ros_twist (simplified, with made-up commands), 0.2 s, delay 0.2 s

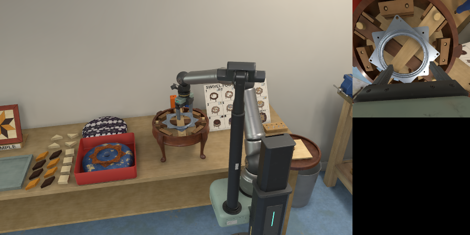R 486 266 236, 0 0 -100, 63 -78 0, 96. Base. Camera -1092 526 1224, 84 -11 -53, -16 -99 -5

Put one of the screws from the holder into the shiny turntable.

twist: {linear: {x: 0.018, y: -0.236, z: 0.002}, angular: {x: 0.01, y: 0.00, z: -0.26}}
gripper: {position: 0.021}
cmd_vel: {linear: {x: 0.000, y: 0.000}, angular: {z: 0.00}}
